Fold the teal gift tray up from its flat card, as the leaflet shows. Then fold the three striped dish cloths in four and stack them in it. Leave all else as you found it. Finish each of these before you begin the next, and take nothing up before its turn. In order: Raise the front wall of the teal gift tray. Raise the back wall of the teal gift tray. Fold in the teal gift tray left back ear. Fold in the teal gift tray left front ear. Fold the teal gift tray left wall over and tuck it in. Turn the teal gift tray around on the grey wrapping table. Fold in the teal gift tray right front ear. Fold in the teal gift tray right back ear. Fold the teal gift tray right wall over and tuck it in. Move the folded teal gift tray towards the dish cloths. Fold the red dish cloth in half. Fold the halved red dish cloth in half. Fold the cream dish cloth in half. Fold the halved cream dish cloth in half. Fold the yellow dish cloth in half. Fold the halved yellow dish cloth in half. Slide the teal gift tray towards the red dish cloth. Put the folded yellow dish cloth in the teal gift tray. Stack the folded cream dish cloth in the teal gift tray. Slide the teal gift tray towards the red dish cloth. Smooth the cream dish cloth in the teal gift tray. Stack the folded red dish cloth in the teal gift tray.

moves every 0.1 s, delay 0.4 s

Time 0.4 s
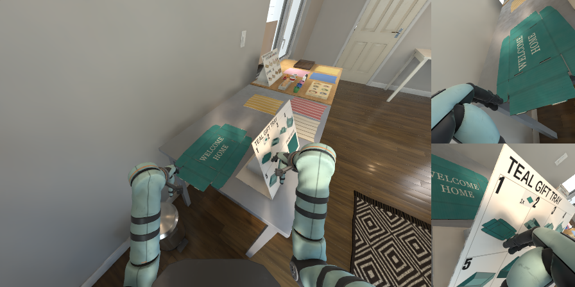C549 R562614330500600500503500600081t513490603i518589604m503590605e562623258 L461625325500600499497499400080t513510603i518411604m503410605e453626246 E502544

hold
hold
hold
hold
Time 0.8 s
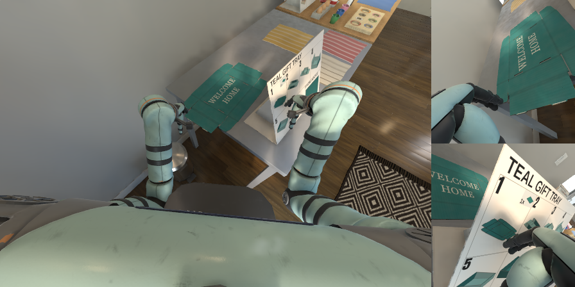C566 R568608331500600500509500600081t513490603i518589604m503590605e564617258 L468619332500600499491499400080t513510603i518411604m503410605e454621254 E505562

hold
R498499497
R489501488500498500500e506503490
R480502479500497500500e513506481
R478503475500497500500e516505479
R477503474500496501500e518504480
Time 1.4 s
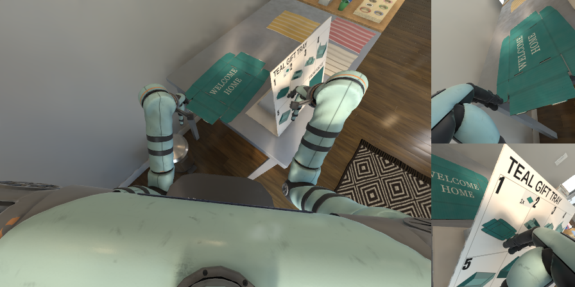C567 R569608331500600500510500600081t513490603i518589604m503590605e564617258 L468619333500600499490499400080t513510603i518411604m503410605e454620254 E506563

R476503474500496501500e519502481
R476504476500495501500e519501483
R477507481499492501500e515500486
R478510485499489500500
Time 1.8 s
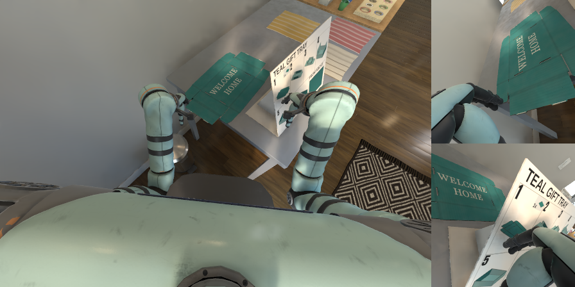C567 R560610322501600500506500600081t513490603i518589604m503590605e570620249 L468619333500600499490499400080t513510603i518411604m503410605e454620254 E506563

R478510487500488500500
R478510488500488501500
R478510489500488501500
R478509489500488501500
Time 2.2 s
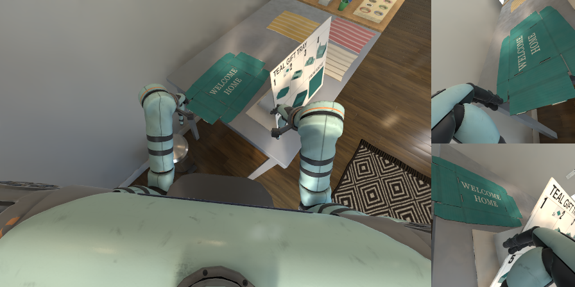C567 R550613313500600500495500600081t513490603i518589604m503590605e577620243 L468619333500600499490499400080t513510603i518411604m503410605e454620254 E506563

R478507488499487501500
R477506488499485500500
R476505489500485500500
R475504489500485501500
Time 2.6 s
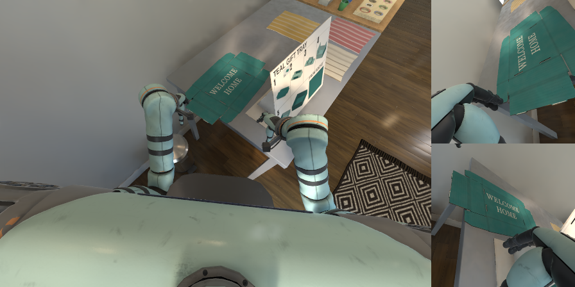C567 R540618308500600501477499597081t513490603i518589604m503590605e580620239 L468619333500600499490499400080t513510603i518411604m503410605e454620254 E506563

R475503488500485501500
R478503489500486500500
R487502493500491500500
R495500498500497501500
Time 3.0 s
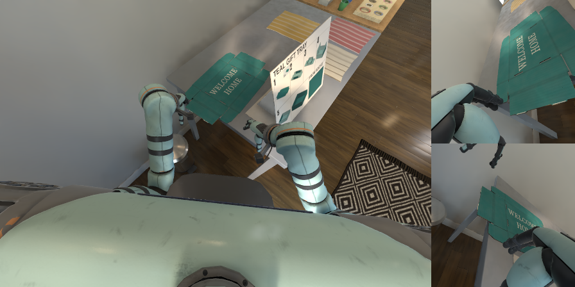C567 R532621304501600500459500591081t513490603i518589604m503590605e580620238 L468619333500600499490499400080t513510603i518411604m503410605e454620254 E506563

R499499499
hold
hold
hold
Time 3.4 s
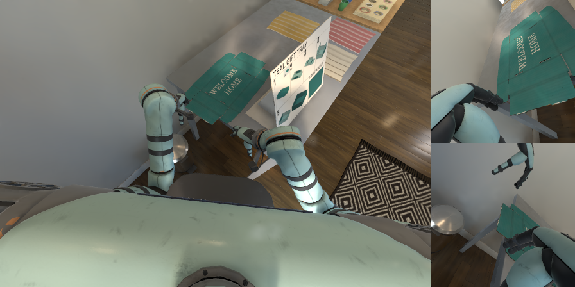C567 R523623300500600500442500581081t513490603i518589604m503590605e581619240 L468619333500600499490499400080t513510603i518411604m503410605e454620254 E506563

R500498499
R499497499
hold
hold
hold
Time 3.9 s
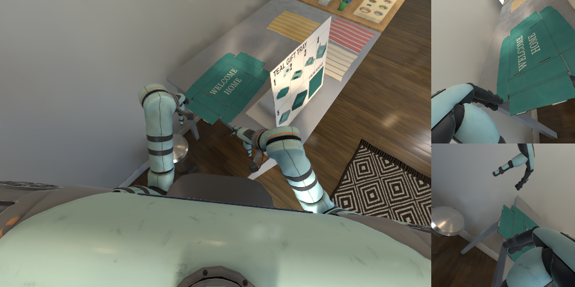C567 R523623300500600500442500581081t513490603i518589604m503590605e581619240 L468619333500600499490499400080t513510603i518411604m503410605e454620254 E506563

Le496501501
Le489502503
hold
hold
hold
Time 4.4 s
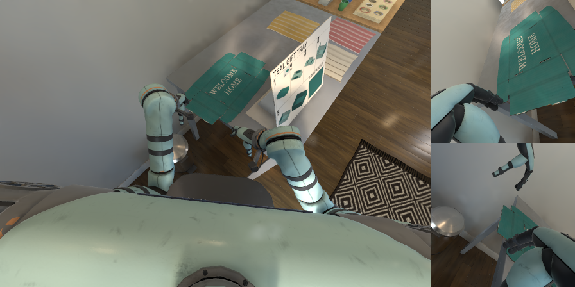C567 R522622300500600500442500581081t513490603i518589604m503590605e580619240 L468619333500600499490499400080t513510603i518411604m503410605e454621254 E506563

hold
B503502494
B511508479
B519515462
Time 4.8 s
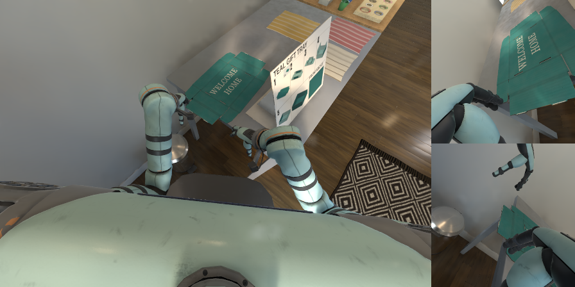C567 R522622300500600500442500581081t513490603i518589604m503590605e580619240 L468619333500600500490500400080t513510603i518411604m503410605e452621255 E506563

B524519452
L496501504 B525519452
B520515462
B511508480
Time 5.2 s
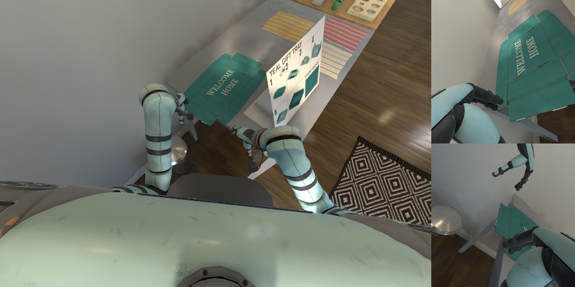C567 R522622301499600501442499581081t513490603i518589604m503590605e579619242 L468619334500600500490500400080t513510603i518411604m503410605e450621257 E506563

hold
hold
hold
hold
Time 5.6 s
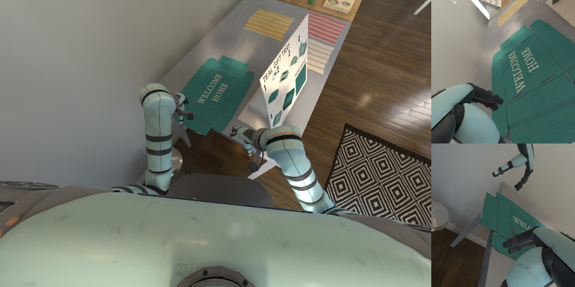C568 R523622299500600500442501581081t513490603i518589604m503590605e582619237 L469620332500600499490499400080t513510603i518411604m503410605e454621252 E506563

hold
hold
hold
hold
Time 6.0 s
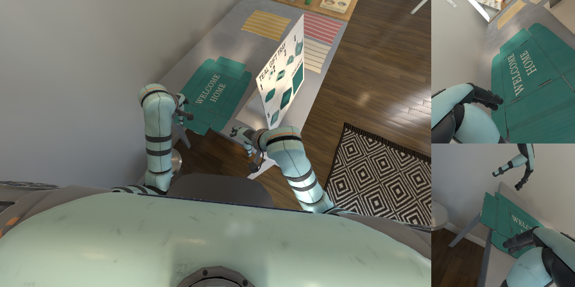C567 R522622300500600501442499581081t513490603i518589604m503590605e579619241 L468619333500600500490500400080t513510603i518411604m503410605e451621256 E506563

hold
L506504513500503500500t500499500i500501500m500501500e484499514
L511509528500506500500t500494501i500506501m500507500e468497529
L512511532500507500500t500489501i500511501m500512500e464493534
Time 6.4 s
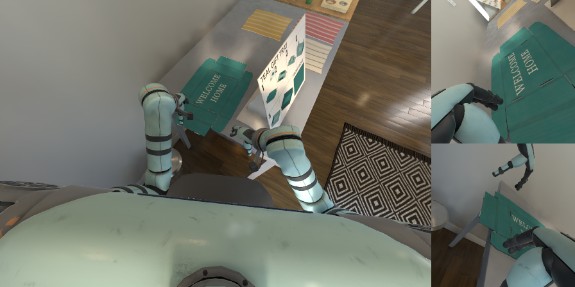C567 R522622300500600500442500581081t513490603i518589604m503590605e580619240 L468619333500600499490499400080t513510603i518411604m503410605e452621255 E506563

L512511531501507499500t500485501i500514501m500512500e465489534
L513510530501507499500t500487500i500512500m500512500e468485534
L513509530501507499500t500489500i500511500m500512500e478484532
L513510531501506499500t500488500i500511500m500512500e491485528
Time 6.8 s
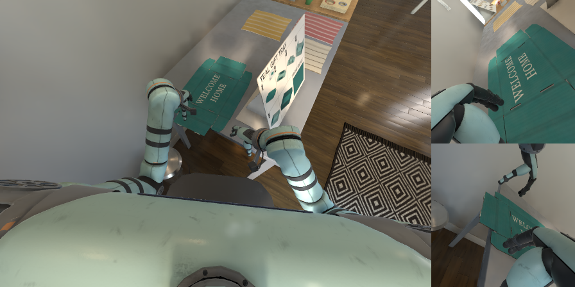C567 R522622300500600500442500581081t513490603i518589604m503590605e580619240 L471622341499600499485499401079t513507604i518415605m503414605e445620262 E506563

L513510531500506499500t500494500i500510500m500511500
L514510531501507499500t500496500i500505500m500505500
L513510531501507499500t500497500i500503500m500504500
L512510528501505499500t500497500
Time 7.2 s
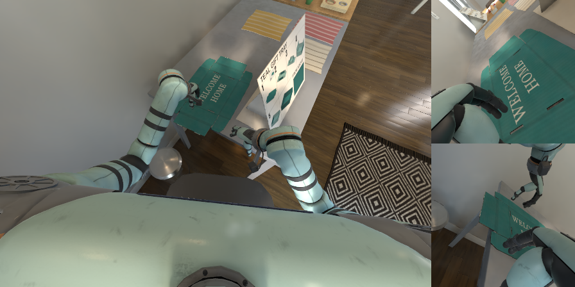C567 R522622300500600500442500581081t513490603i518589604m503590605e580619240 L478628357499600500474499404045t513490605i518432606m503432605e433613279 E506563

L511510525501503499500i500503500
L511510524501503500500t501489498i500508498m500504499
L511510523501503500500t500498500i500500499m500500499
L511510523501502499500i500498500m500499500
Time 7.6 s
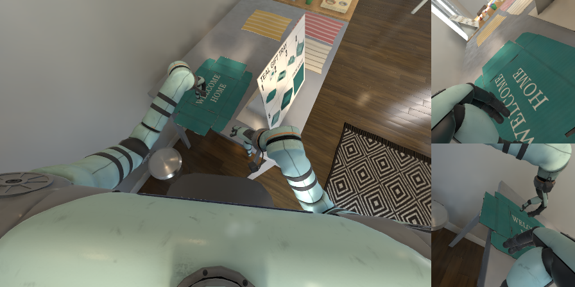C567 R522622300500600500442500581081t513490603i518589604m503590605e580619239 L484634370500600499465499406034t513485605i518438606m504438605e435606289 E506563

L512511524501502499500e512479521
L512511524501503500500e514474524
L509509522e518474521
L505504513e514484512
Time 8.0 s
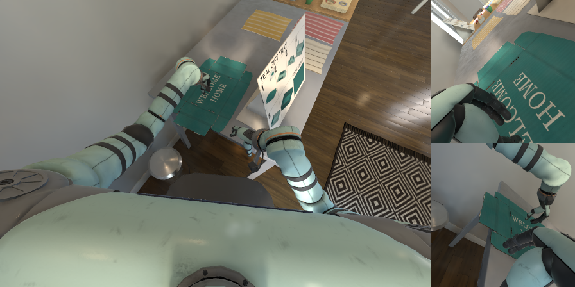C567 R522622300500600500442500581081t513490603i518589604m503590605e580619239 L488638380500600499462499408025t513479604i518442604m504440604e439601295 E506563

L502500504
hold
L500498498
hold
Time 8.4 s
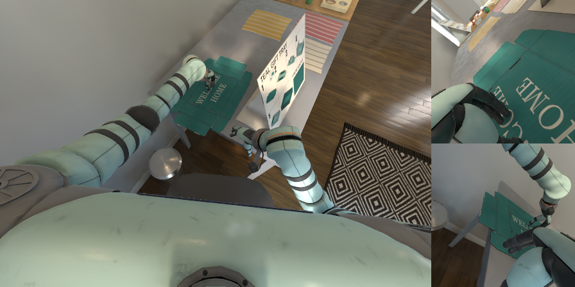C567 R522622300500600500442500581081t513490603i518589604m503590605e580619239 L492643390500600499459499409030t513482605i518439605m503439605e446591305 E506563

L500500499
L500502499
L499503498
L499503498
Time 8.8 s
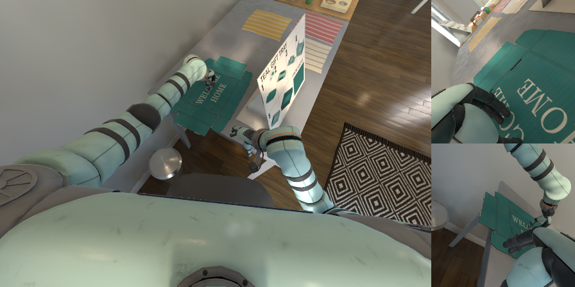C567 R522622300500600500442500581081t513490603i518589604m503590605e580619239 L493643390500600500459500409030t513482605i518439605m503439605e447590306 E506563

L500502499
L500502499
L499503498
L499503498
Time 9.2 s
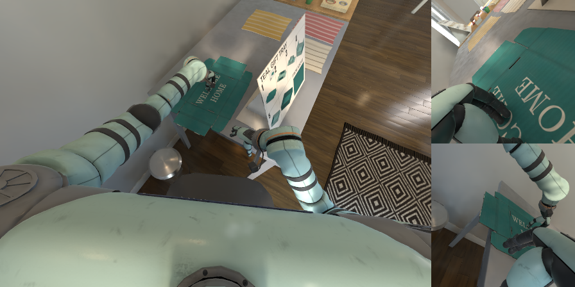C567 R522622300500600500442500581081t513490603i518589604m503590605e580619239 L492645390500600500459500409030t513482605i518439605m503439605e447590305 E506563

L500502499
L500504499t500501500
hold
L499499499
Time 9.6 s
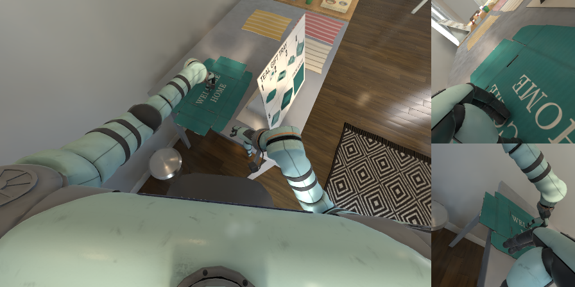C567 R522622300500600500442500581081t513490603i518589604m503590605e580619239 L492647390500600500459500409030t513482605i518439605m503439605e448590305 E506563

hold
hold
hold
hold
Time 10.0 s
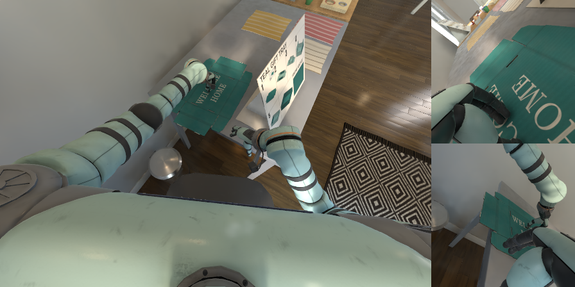C567 R522622300500600500442500581081t513490603i518589604m503590605e580619240 L493647391500600500459500409030t512482604i518439605m503439605e449589306 E506563

hold
hold
L499500499
L499501499
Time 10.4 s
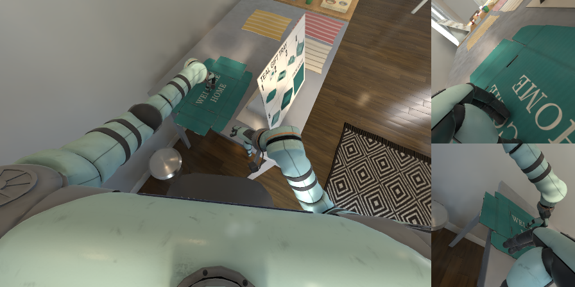C567 R522622300500600500442500581081t513490603i518589604m503590605e580619239 L493647390500600500459500409031t513483604i518439605m503439605e448590306 E506563

L499502499
L497502497
L494502492
L492502489
L491502488
L491502488
L491501488t499504501
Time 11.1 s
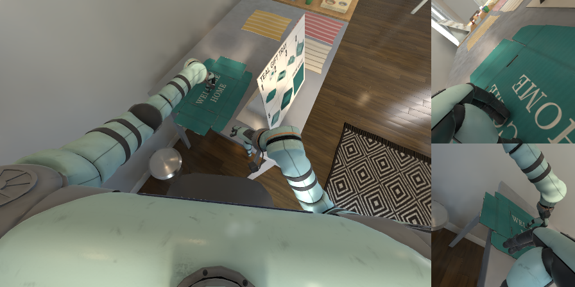C567 R522622300500600500442500581081t513490603i518589604m503590605e580619240 L492647390500600500459500409030t513481604i518438605m503439605e446591305 E506563

L491501488i500501500
L492501489t499504501
L492502489t499505500
L492502488
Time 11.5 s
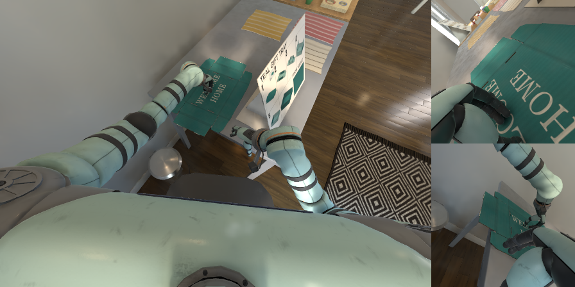C567 R522622300500600500442500581081t513490603i518589604m503590605e580619240 L489647386500600500459501409029t513480604i518438605m503439605e442595302 E506563

L491501488t499506500
L491501488
L492501488
L492501489t499503501
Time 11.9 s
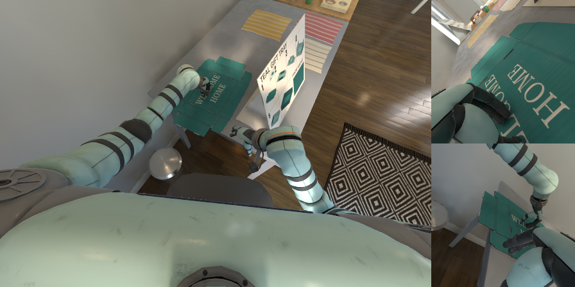C567 R522622300500600500442500581081t513490603i518589604m503590605e580619240 L486647381500600500459500409028t513480604i518439605m503439605e437599298 E506563

L491501489t500497500i500503500m500501500
L491501488t501491499i500506499m500503499
L492501488t501488497i500508498m500504499
L492501489t500493499i500505499
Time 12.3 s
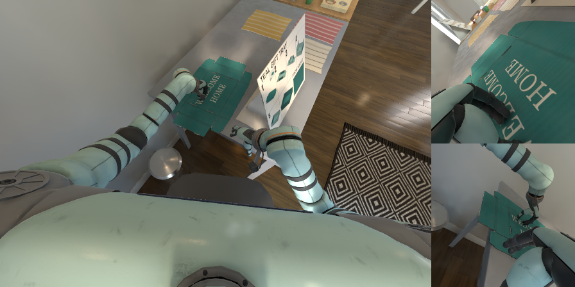C567 R522622300500600500442500581081t513490603i518589604m503590605e580619240 L482647376500600500459500409033t513484604i518438605m503439605e432603293 E506563

L491500489t500499500i500501500m500500501
L492500489t499510502i500494501m500497501
L492501489i500493501m500496501
L492501488i500493501
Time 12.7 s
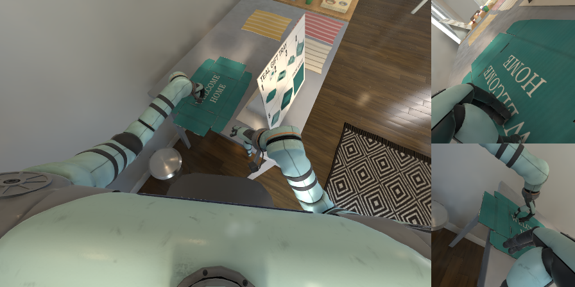C567 R522622300500600500442500581081t513490603i518589604m503590605e580619240 L479647372500600500459500409021t514476603i518443605m504441604e429605289 E506563

L492501488
L492502489t499506501
L493502491
Lt499505501
